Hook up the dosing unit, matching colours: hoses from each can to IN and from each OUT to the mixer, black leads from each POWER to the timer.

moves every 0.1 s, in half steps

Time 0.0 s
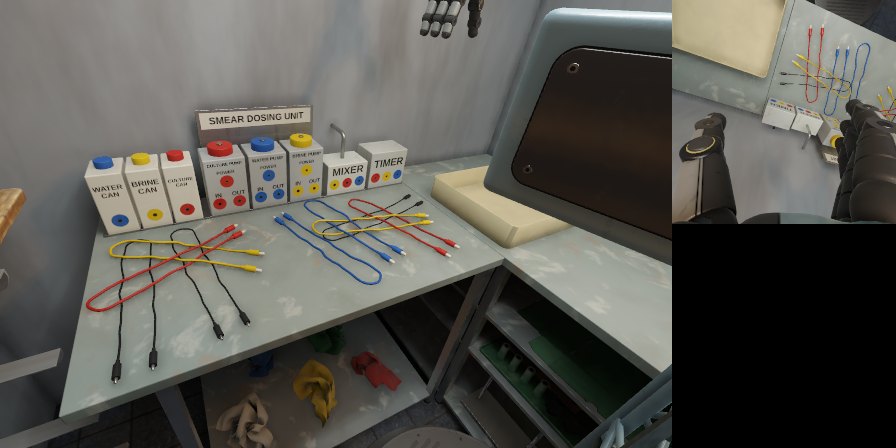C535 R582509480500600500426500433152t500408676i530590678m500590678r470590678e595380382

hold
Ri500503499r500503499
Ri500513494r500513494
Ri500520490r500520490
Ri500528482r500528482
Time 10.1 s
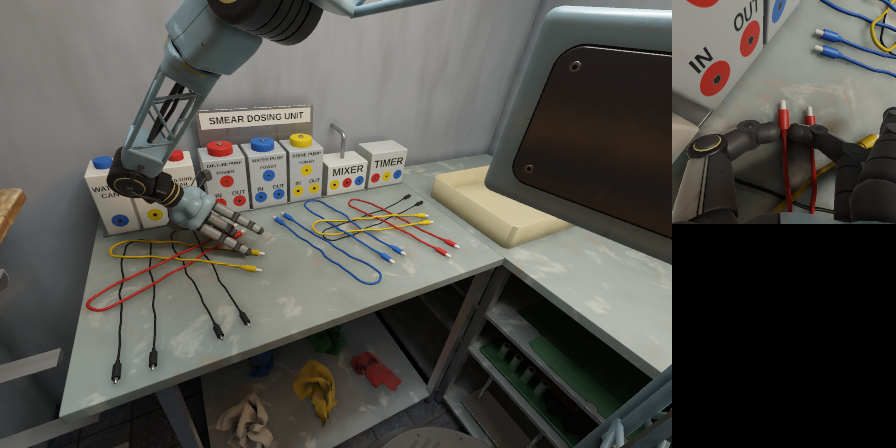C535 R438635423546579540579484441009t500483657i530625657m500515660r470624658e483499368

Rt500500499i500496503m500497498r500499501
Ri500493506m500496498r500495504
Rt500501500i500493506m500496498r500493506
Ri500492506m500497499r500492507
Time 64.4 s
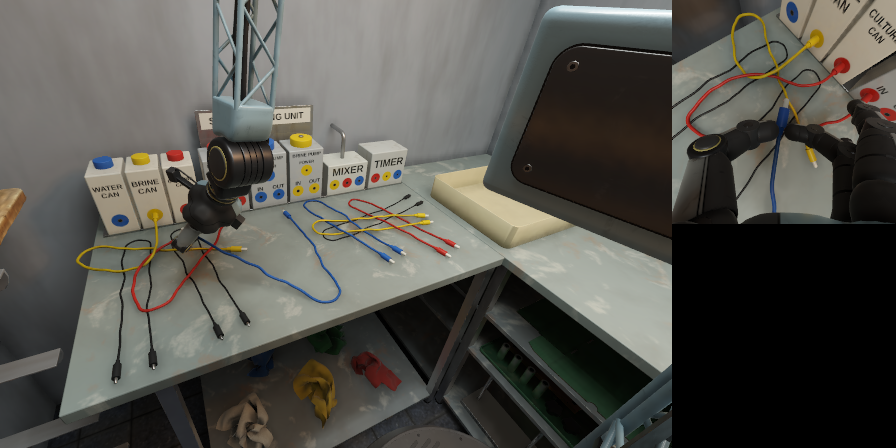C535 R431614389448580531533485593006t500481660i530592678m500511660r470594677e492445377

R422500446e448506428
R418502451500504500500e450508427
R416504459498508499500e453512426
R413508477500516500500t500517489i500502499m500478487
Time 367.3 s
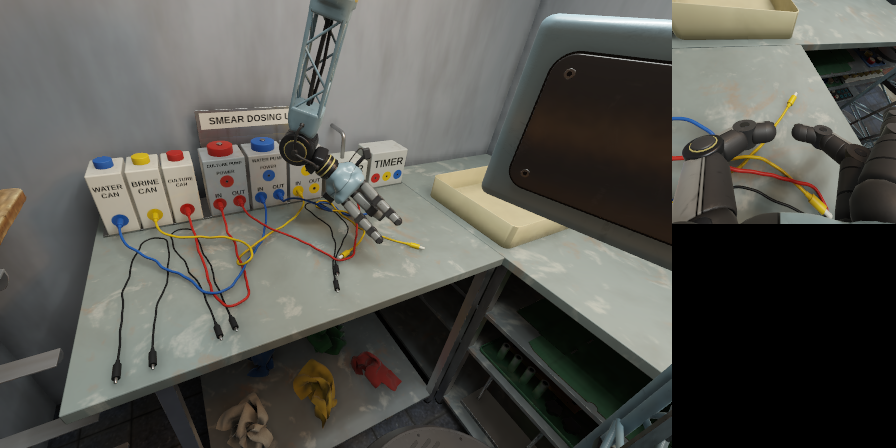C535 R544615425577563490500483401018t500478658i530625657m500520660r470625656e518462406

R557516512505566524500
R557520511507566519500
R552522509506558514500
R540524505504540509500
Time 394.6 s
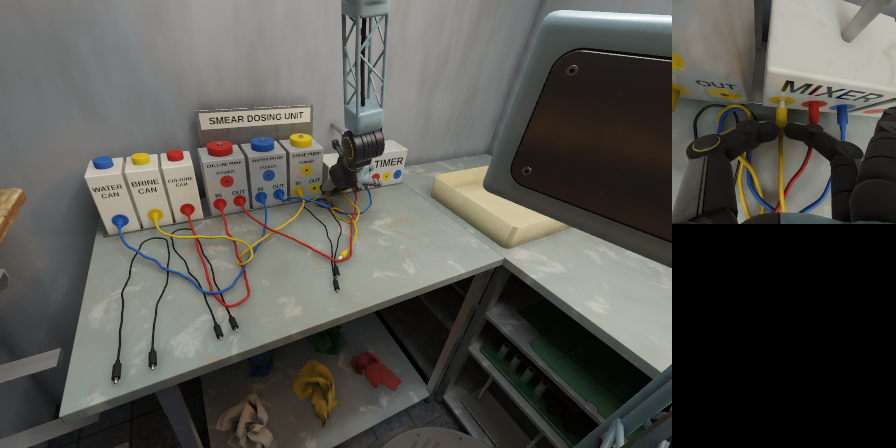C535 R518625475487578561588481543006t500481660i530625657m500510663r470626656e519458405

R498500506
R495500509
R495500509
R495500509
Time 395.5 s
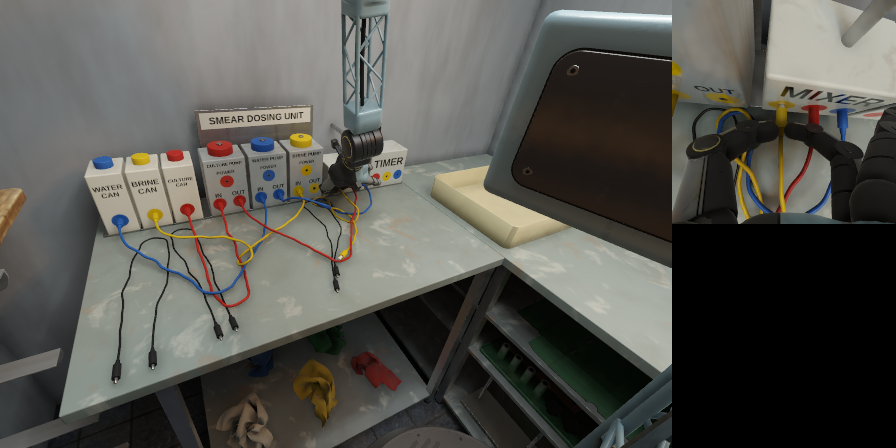C535 R517625477487578561588481543006t500481660i530625657m500510663r470626656e519459406

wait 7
R499500502t500522485m500466473
R500500500t500509495i500501499m500485491
Rt500499500i500501500m500499500
R500502500502500501500m500501500
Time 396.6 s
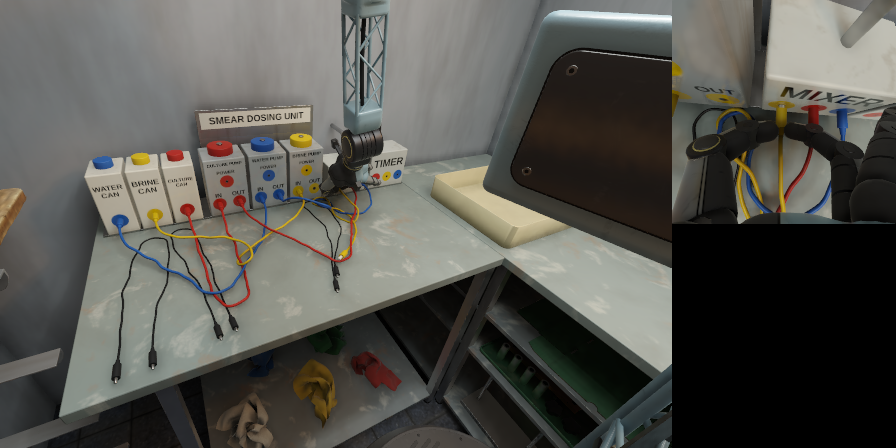C535 R517625477487578561588481543006t500481660i530624657m500510663r470626656e519459406

R501504498515498506500t500499500
R502506494530494511500t500499500m500502500
R503506490540492514500t500497500m500503500e479570494
R503506488546492515500t500494499m500508499
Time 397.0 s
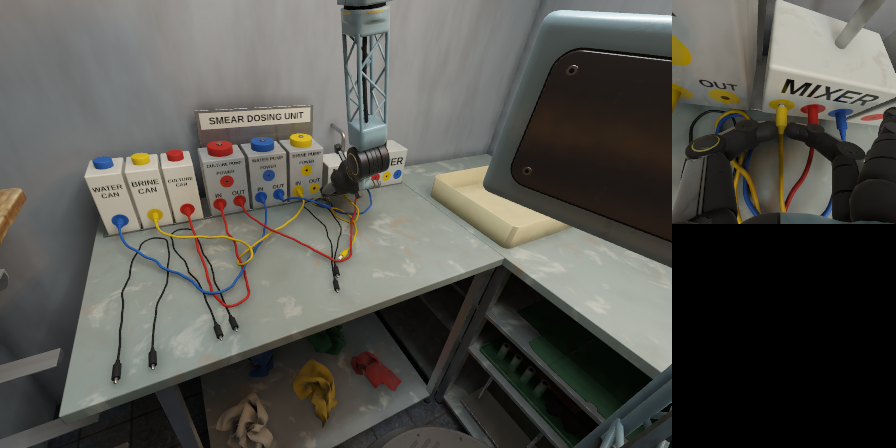C535 R517625476480565574588478543009t500480660i530625657m500512663r470626656e517467405

R503508490547492516500t500497499m500507498r500499501
R504508493544492513500t500500499m500504498
R504506493531494509500t500503499
R502504494517496507500t500504499
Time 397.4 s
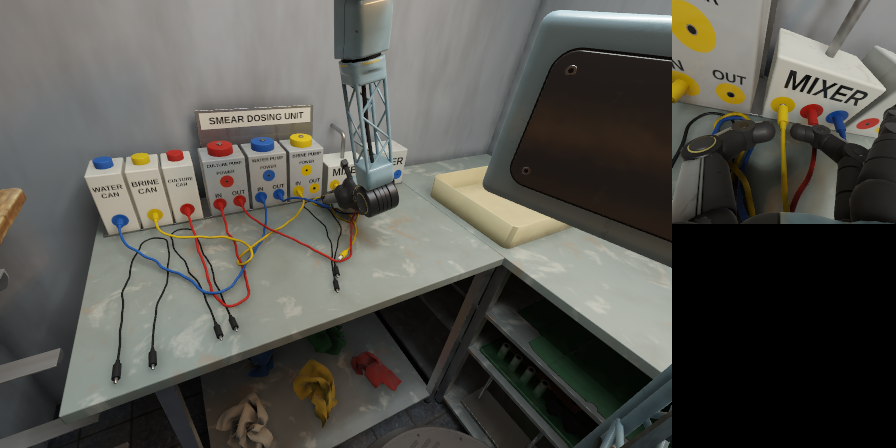C535 R517626475471540587588474541017t500478658i530625657m500518661r470625657e515485404

R501502498509498505500m500499499
hold
R501500498
hold
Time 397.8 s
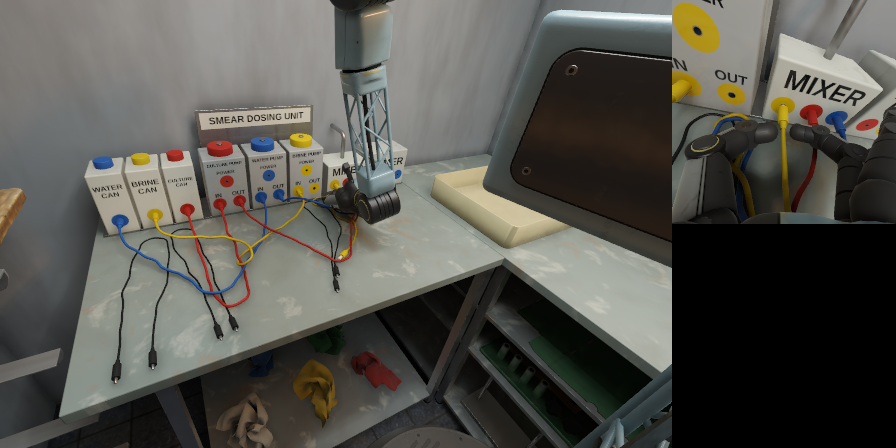C535 R517626475470536588588474540013t500480658i530625657m500517660r470625657e515488404

hold
hold
Rt500503500m500496500
Rt500504500m500495500
Rt500504500m500495500
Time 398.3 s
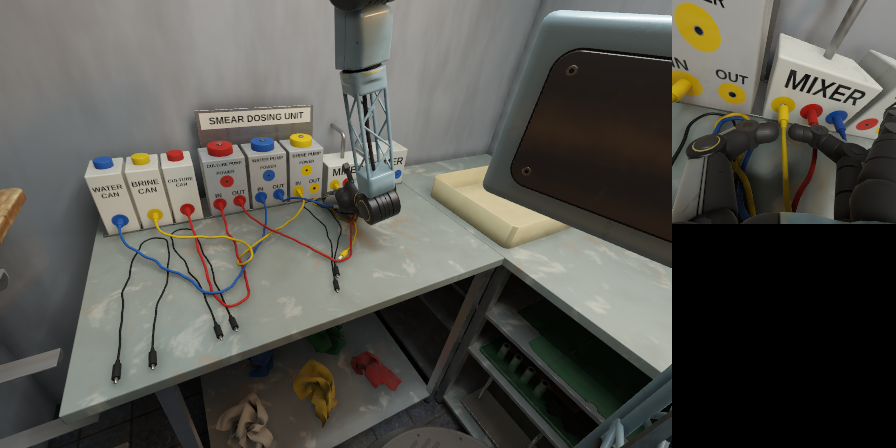C535 R517626475470536588588474540009t500482658i530625657m500514660r470625657e515488404

Rt500504500m500495500
Rt500504500m500495500
Rt500504500m500495500
Rt500504500m500494500
Rt500501499m500498499
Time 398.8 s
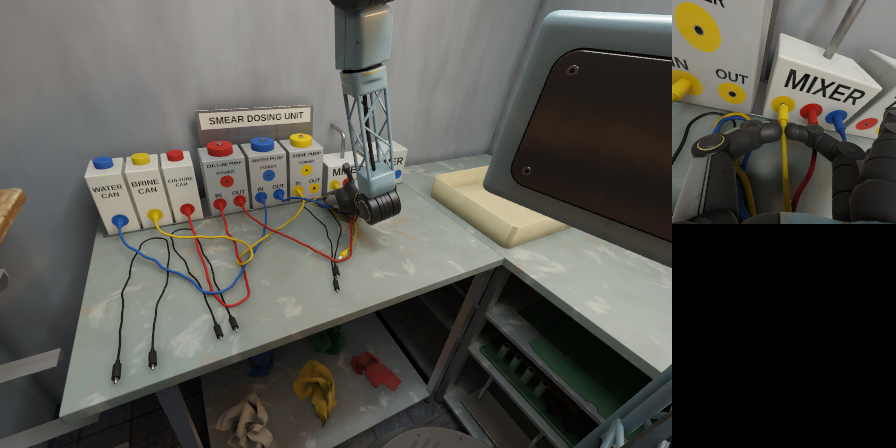C535 R518626474470536588588474540002t500486659i530625657m500511662r470625657e515488404

Rt500504497i500497502m500493496r500498502
Ri500496503r500497503
R496500505i500495504
R495498509
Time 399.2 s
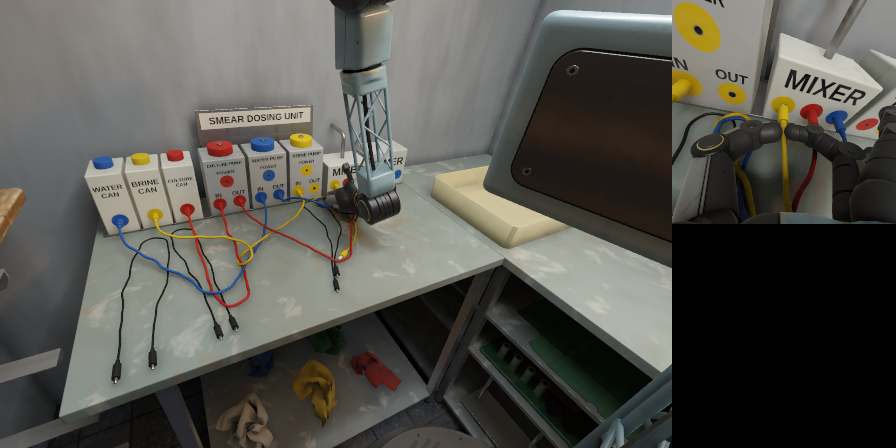C535 R517626475470536588588474540001t500486658i530621660m500510660r470622659e515488404

R493496517i500497503m500493497r500498501
R491494522t500505498m500492496r500498501
R489494524i500497502m500491496r500499501
R487494521t500506498i500497502m500490496r500496503
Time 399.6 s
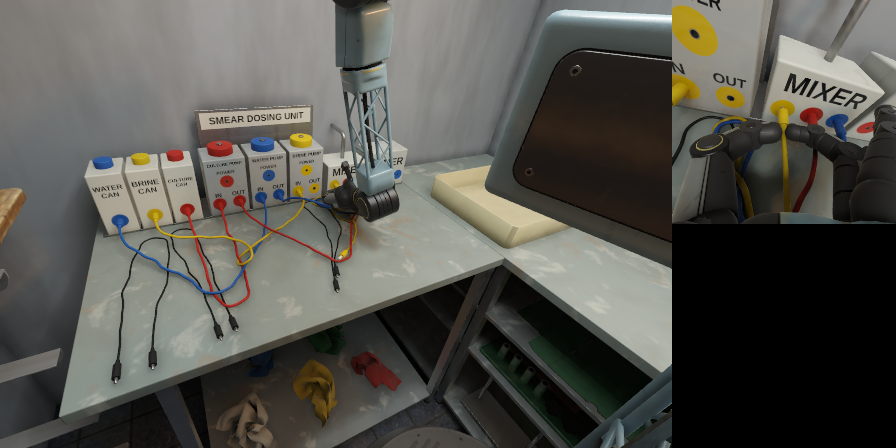C535 R517626476470536588588474541003t500486657i530617663m500511660r470621660e516487404

R490496520
R495500524t500507498i500499501m500488495r500497502
R496502520i500498501m500487495r500497502
R494498519e495500496
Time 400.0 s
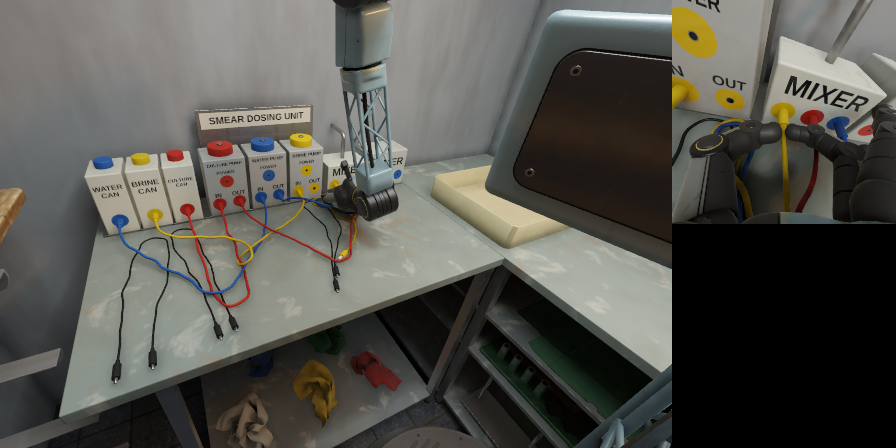C535 R516626477469536588588474541002t500485657i530615664m500511660r470616664e516488404

R492498519t500508497i500498501m500486494
hold
R496498515t500509496i500499501m500484493r500498501
R500498508
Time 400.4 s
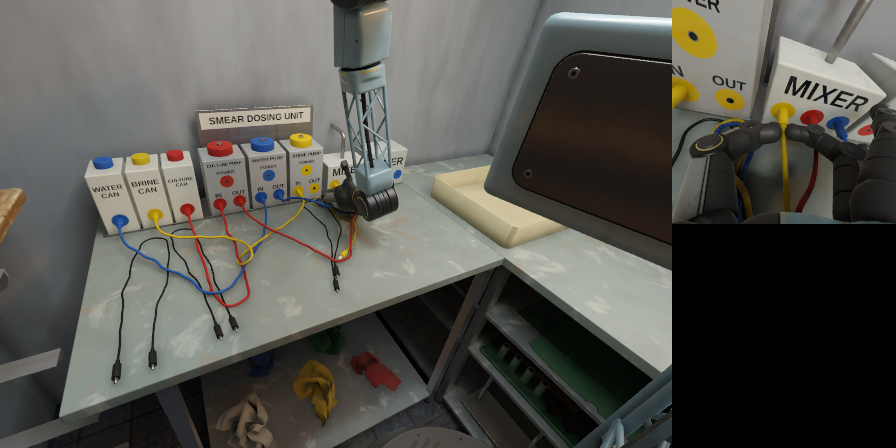C535 R516626477470536588588474541002t500485657i530614665m500511660r470614665e515488404

R501500504t500510496i500498502m500483492r500498502
R501500504
Rt500511494i500498502m500482490r500498502
hold
Rt500512493i500498501m500481488
R499500504t500511494i500499500m500484490r500500499
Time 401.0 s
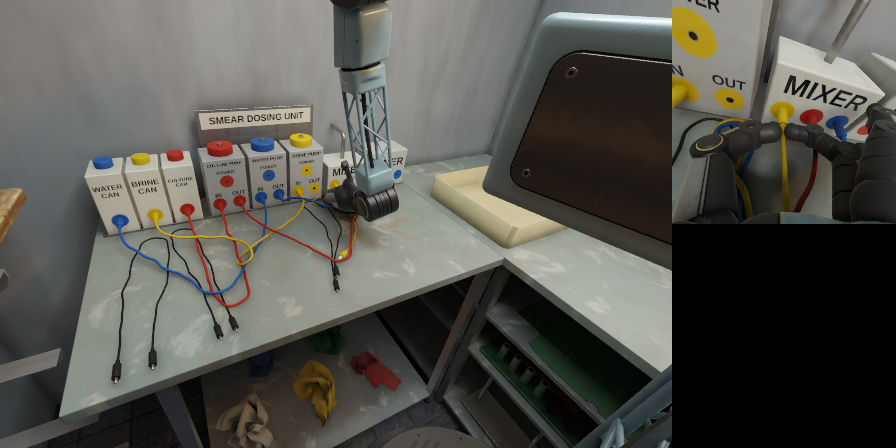C535 R516626477470536588588474540002t500485658i530611668m500510661r470612667e515488404

R499500502t500504497i500506496m500494495r500505496
R502500501t500496499i500513491m500505498r500511491
Rt500493500i500513490m500509499r500511491
R500498500t500492500m500510500r500508493
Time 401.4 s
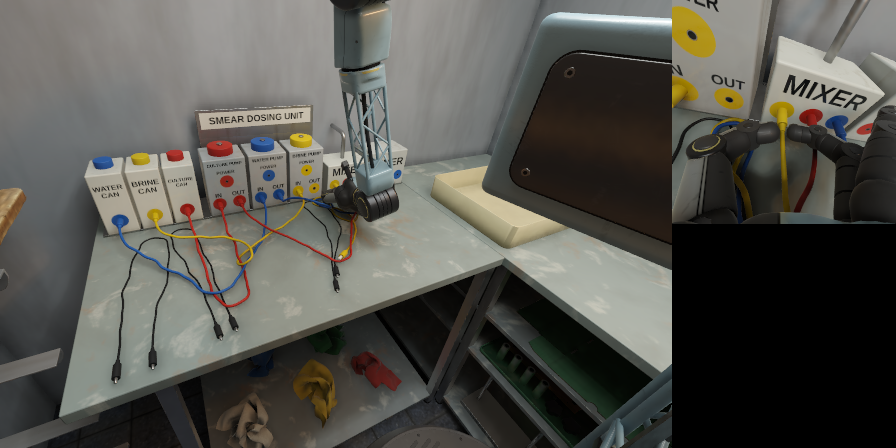C535 R517626477470536588588474540011t500481657i530622659m500515659r470622659e515488404

R501496498m500507501
R501490490500498500500t500498500m500503501
R502480478498496499500
R502470463495486496500
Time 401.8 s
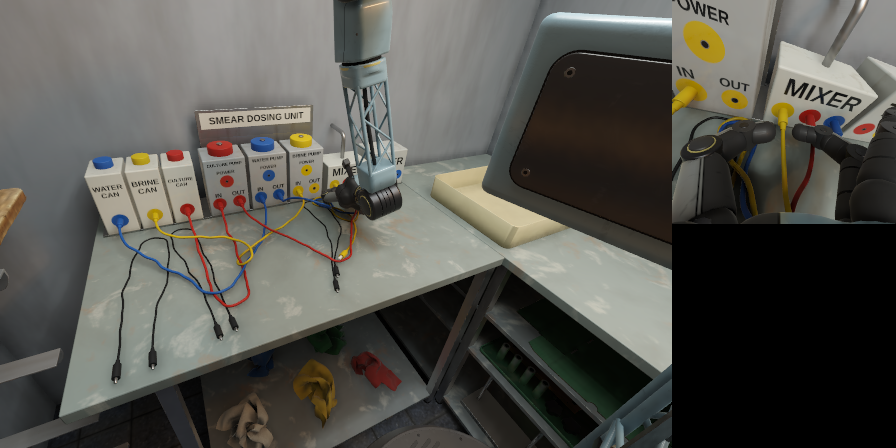C535 R517622473468537587587474543019t500478657i530625657m500520660r470624657e515485404

R503468449490472493500m500499500
R505472439486458492500
R507478433484448491500e496470499
R508484429482440489500
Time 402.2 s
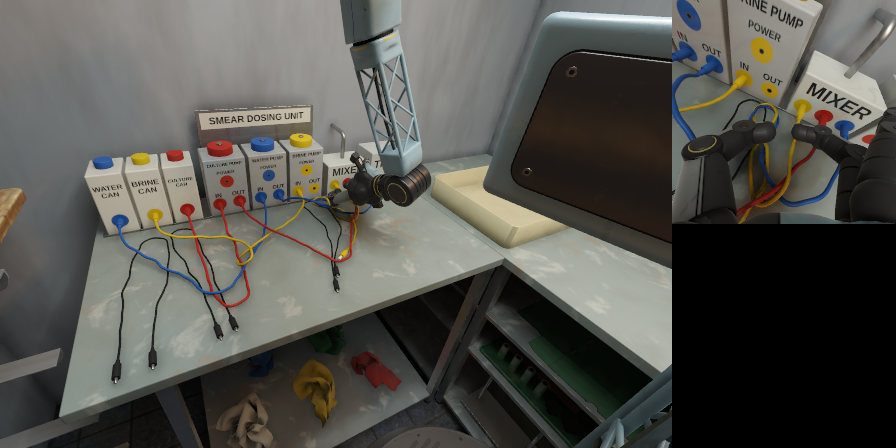C535 R517617461448546572570474567018t500478657i530625657m500519660r470624657e513477403

R509486428484436485500
R513488429486434483500e486496492
R513490429487432486500
R514494431487432486500e481516486
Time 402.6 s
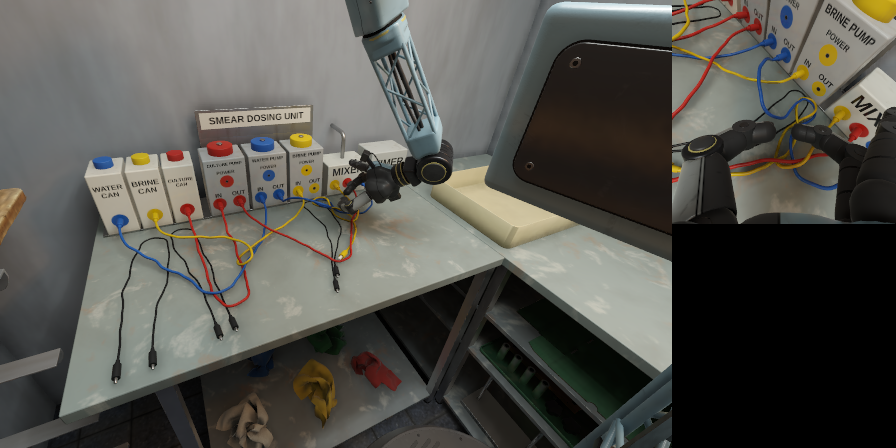C535 R519615443427561531522478595018t500478658i530625657m500519660r470624657e511475401

R517498436492432485500e480524484
R518502439493430488500e477532481
R519504441495430490500
R521508444496430491500
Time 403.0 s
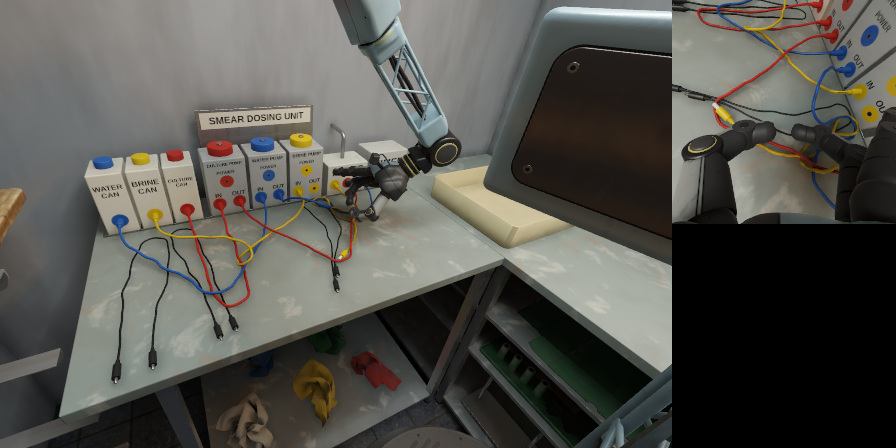C535 R523615429428568491471482594018t500478658i530625657m500519660r470624657e506481397

R522512446498430491500e478546477
R523514450498434493500e475552472
R522518454498440493500
R517520463500450494500
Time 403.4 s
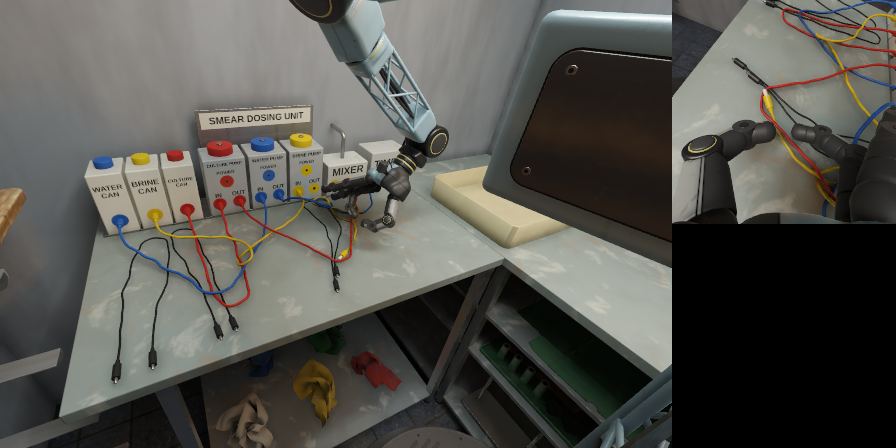C535 R528619418444572460431485570018t500478658i530625657m500519660r470624657e501490391

R510520474502466494500
R504516485501482496500
R500512492501492498500
R501506498
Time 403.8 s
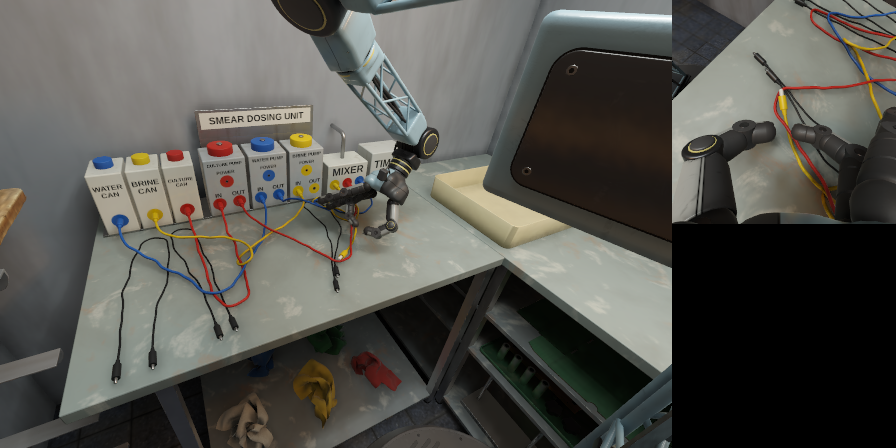C535 R529622414451574454422486561018t500478658i530625657m500519660r470624657e498495388

hold
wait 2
R485512487502492494500
R469526472503484488500
R460534465504480487500e452522438
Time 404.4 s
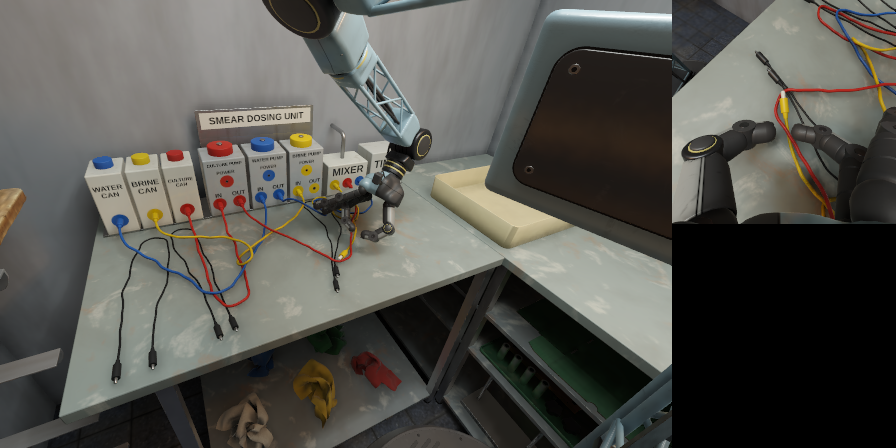C535 R526625412456576452418489556018t500478658i530625657m500519660r470624657e494496383

R463536468503480488500
R477536479502486492500
R488532490
R495526496501498498500
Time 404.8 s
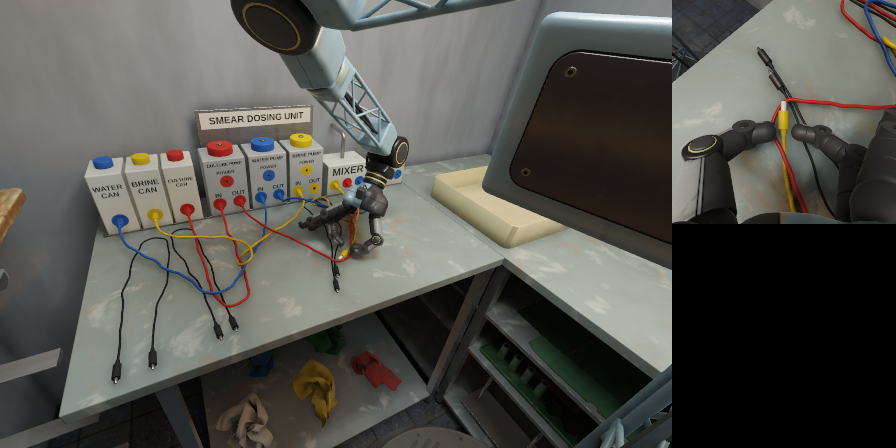C535 R520632407466579449412493547018t500478658i530625657m500519660r470624657e488501375

R498520499
R500512500
R500508500502502501500t500500501r500502499
hold
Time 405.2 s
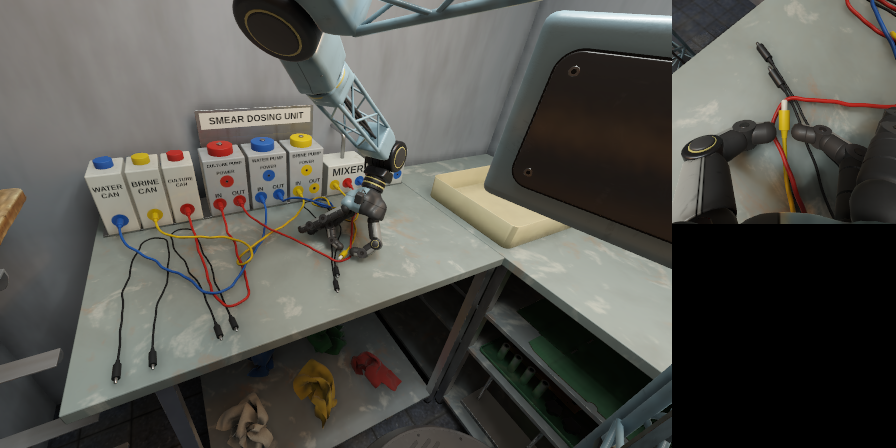C535 R520635407467579449412493547018t500478657i530625657m500519660r470625656e489502375

R499506502r500500501
Rt500499503r500497502
hold
Rr500498502
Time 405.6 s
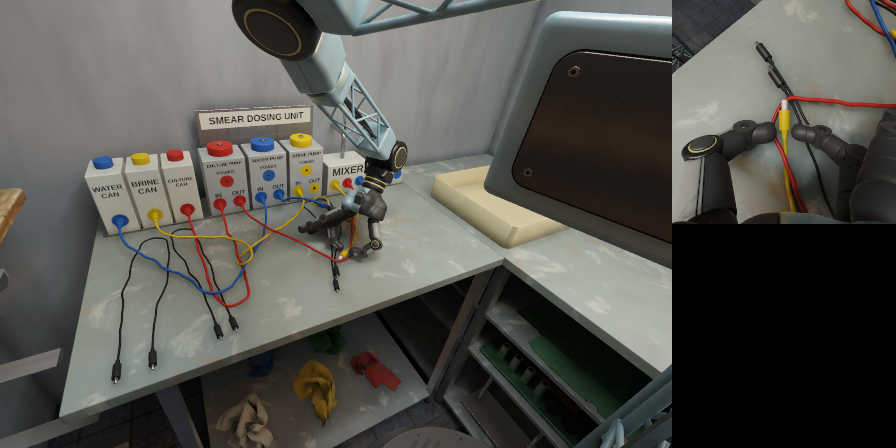C535 R520635406467580450412493548017t500479657i530625657m500519660r470625656e489502375

R499502502t500499503r500498502
R499500502
R497500503501498504500t500499503
R496500505502500507500
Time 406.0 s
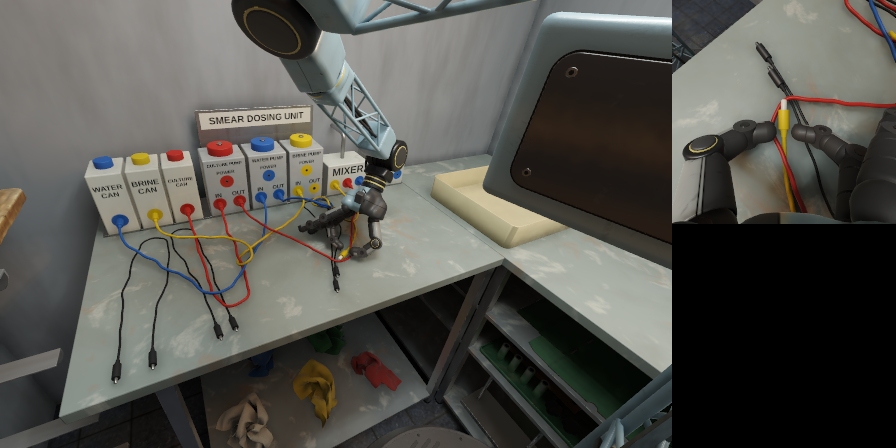C535 R520634407466580450412492547018t500478658i530625657m500519660r470624658e489502375

R496504505503500505500t500499502r500501500
R497508503r500501499
R498512501
R498514501t500501500
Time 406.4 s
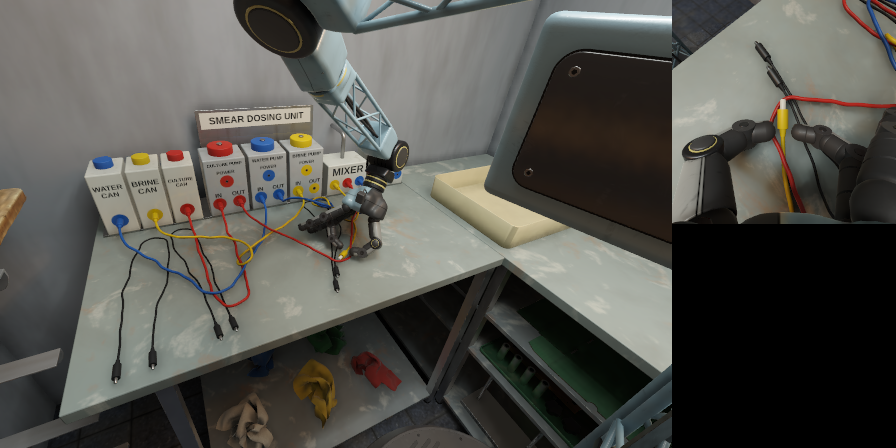C535 R520634407465579450412491547019t500477659i530625657m500519660r470622659e489501375

R497514503
Rr500499500
Rr500500499
Rr500502499
R497510503t500501502r500505496
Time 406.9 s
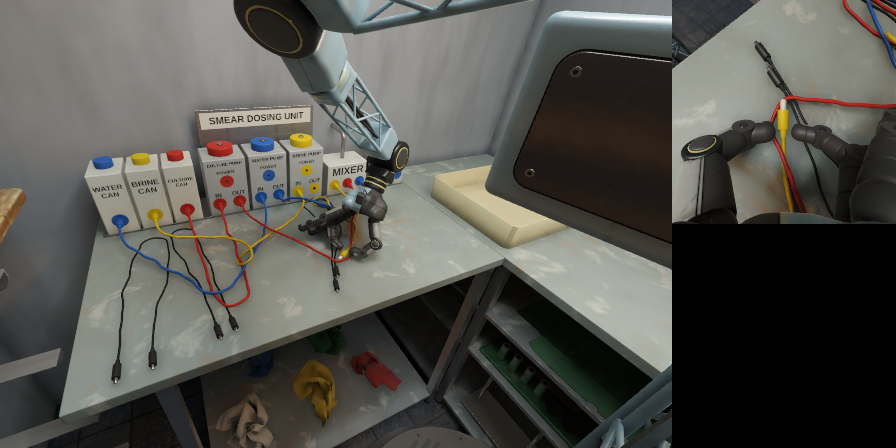C535 R520634407465580451412491547019t500477658i530625657m500519660r470620661e489502375

R498506501507500496500r500505495
R499502498514500489500r500505495e470494460
R497504497517500486500t500501502r500502498
R497508497514500487500
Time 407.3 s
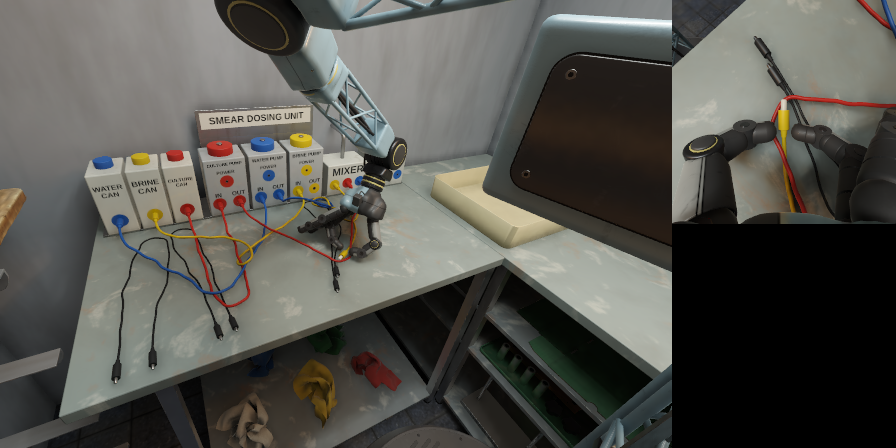C535 R520634407470585457412493547017t500479658i530625657m500519660r470625656e484500369

R496508499510500493500
hold
hold
R496506501499500502500t500499501m500498500
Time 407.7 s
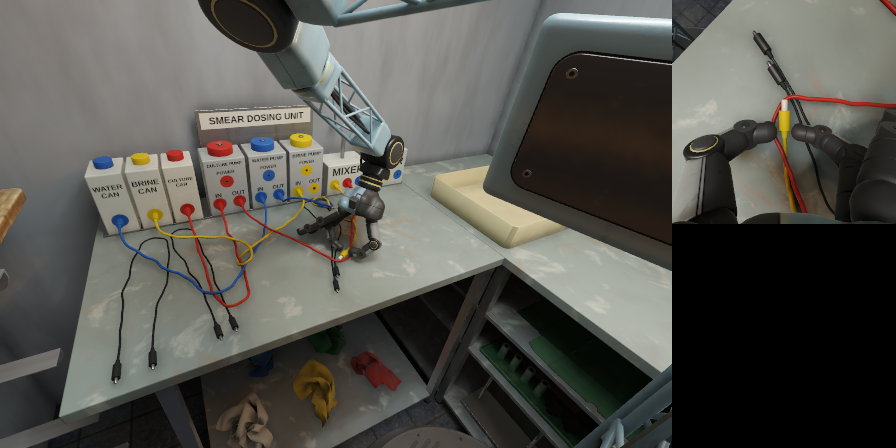C535 R520635406474588461412494547017t500479658i530625657m500519660r470625656e481499365

Rm500495500
Rt500499500
Rm500495500
Rm500495500
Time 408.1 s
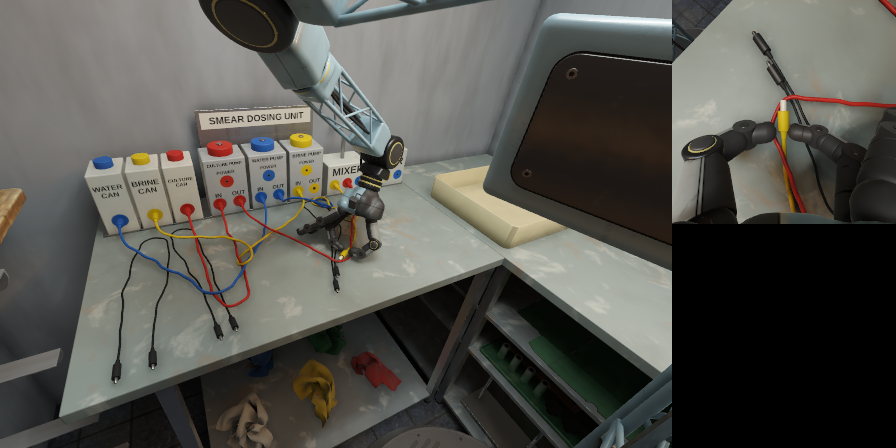C535 R520635406473588461412494547013t500478657i530625657m500515660r470625656e482499365

Rt500500501m500499499r500499501
Rt500503500i500497502m500496498r500495504
Ri500493506m500496497r500493506
Ri500492506m500496498r500493506
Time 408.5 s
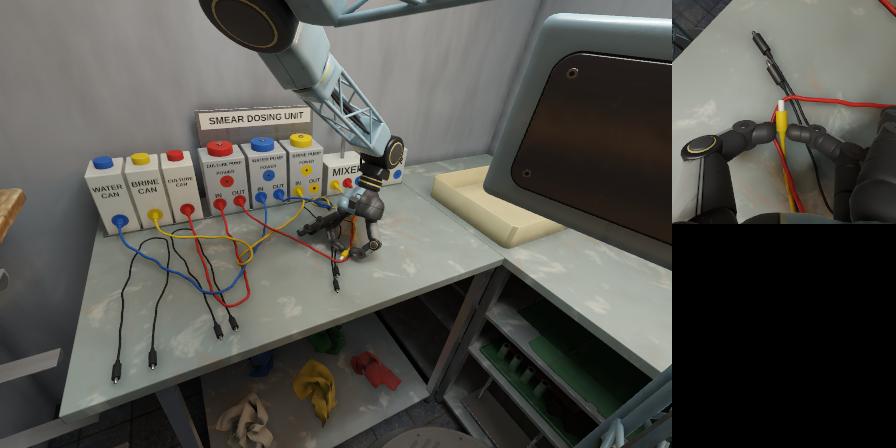C535 R520635406473588461412494547010t500479656i530622659m500512659r470622659e482499365

Rt500503500i500492506r500492506
Ri500492506r500492506
Ri500492505m500497499r500492506
Rt500504500i500492505r500492506
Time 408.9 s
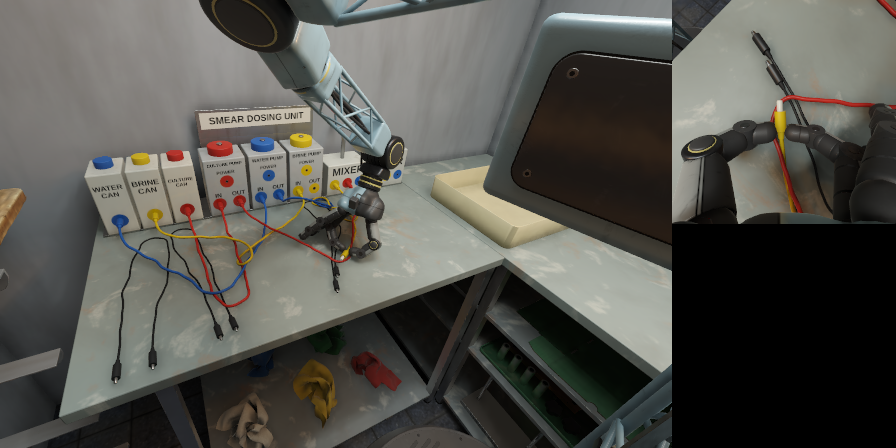C535 R520635407473588461412493547009t500479657i530612667m500511658r470619661e482499365

Ri500492505
Ri500492504
Ri500493504m500497499r500492506
hold
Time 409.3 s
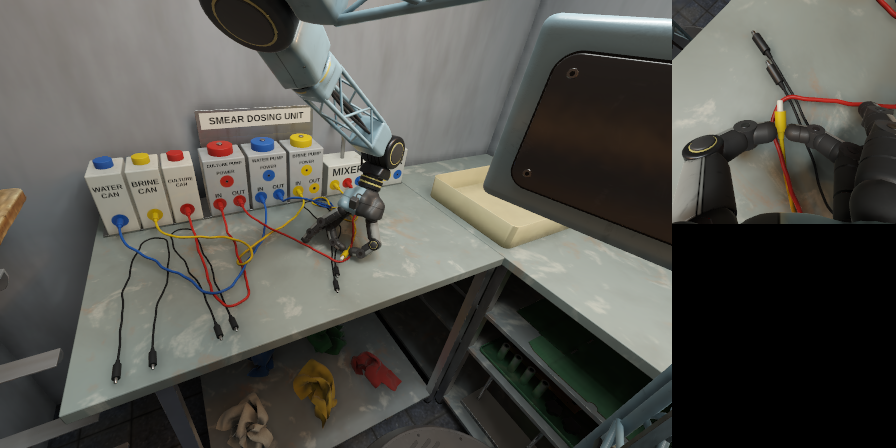C535 R520634407473588462412493547009t500479657i530602672m500511659r470618662e482499365

hold
R498500501t500506498i500500501m500493497
R493492502498504499500t500509497i500499500m500489494
R486488506498516499500t500509496i500497501m500488493r500492506
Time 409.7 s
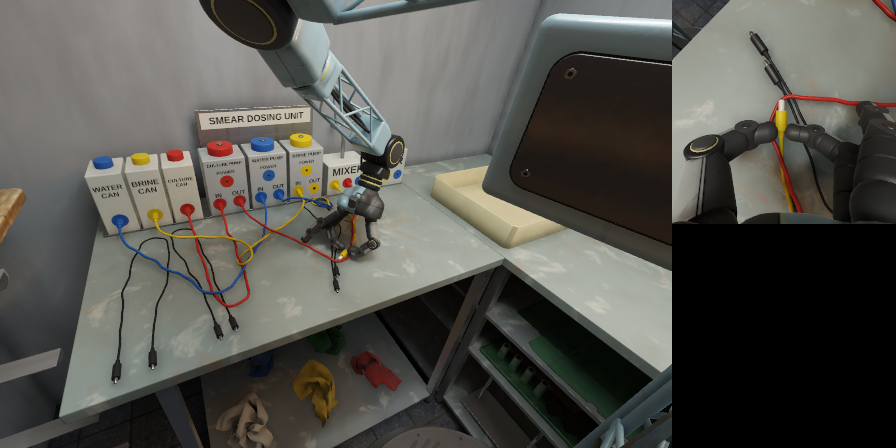C535 R519634407472588462412493548007t500480657i530601673m500511659r470616664e481498365

R476486510498528499500t500509496i500496502m500487493r500492505
R466486515498540501500t500508496i500496502m500488494r500492505e503474511
R458488521497548503500t500509496m500487493r500492505
R456494523497548503500i500497501r500492505
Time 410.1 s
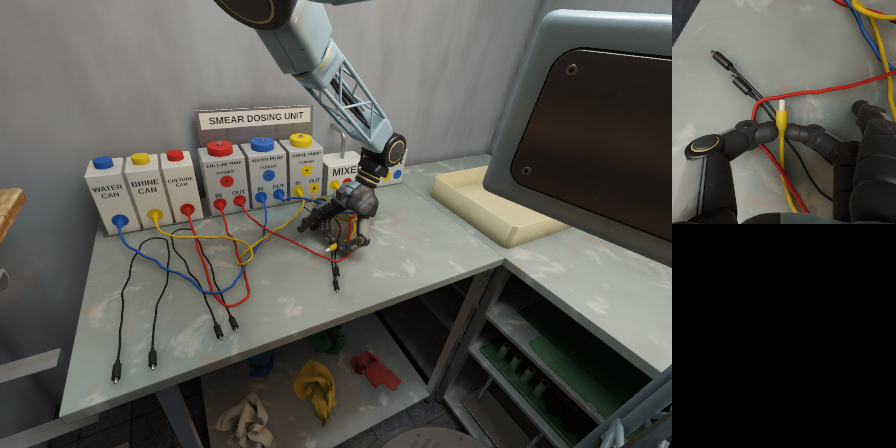C535 R513631410463587469426493567007t500481658i530597675m500511660r470606671e482492368

R453498524499546502500m500486492r500494503
R455504526501542502500t500509495r500497501
R462508524501538504500e501486504
R473514519501530504500t500508496m500488494r500497501e501500502
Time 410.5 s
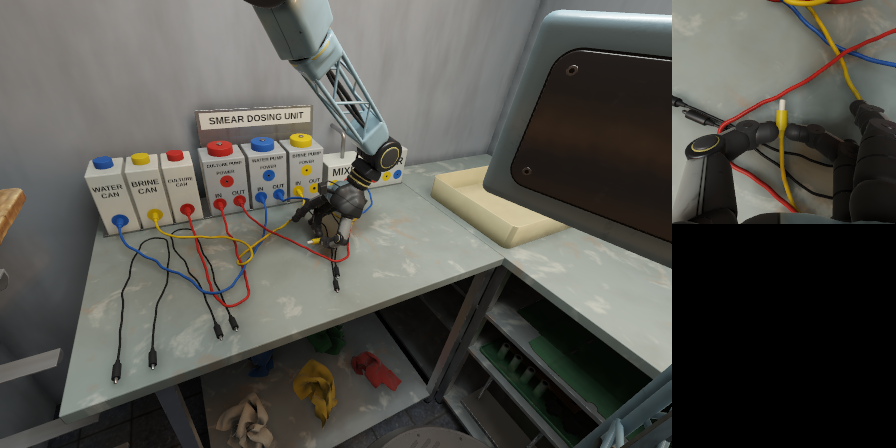C535 R502632416452586484456492589007t500481658i530594676m500511660r470599674e482486370

R486520513501520502500m500489494r500495502
R494524507498510501500m500487493
R501528504t500509495m500486492
R503526505t500510495m500485492
